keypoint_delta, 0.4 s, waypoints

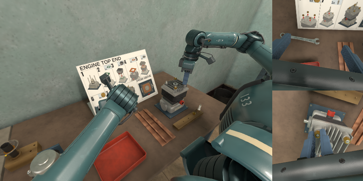R 244 340 549, 0 100 0, -48 0 -88, 12. L -94 342 371, -27 71 65, 92 -1 39, 110. Base. Camera 525, -1 58 81, 100 2 0

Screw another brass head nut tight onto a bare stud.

R500500500509500485491500515 L500500500 B500500500
